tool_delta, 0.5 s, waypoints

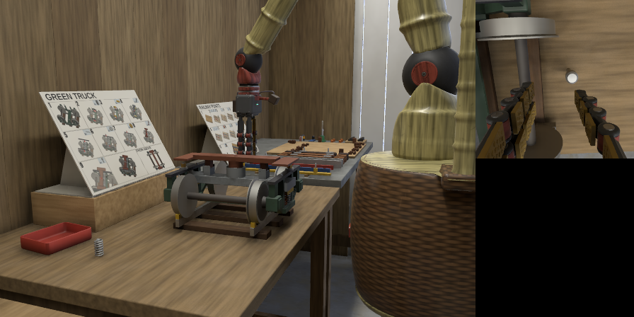R 33 202 1342, 0 100 0, 37 -1 93, 49. Base. Camera 364, 0 16 99, 100 1 0

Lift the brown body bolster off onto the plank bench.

R483378434501500500510 B500500500
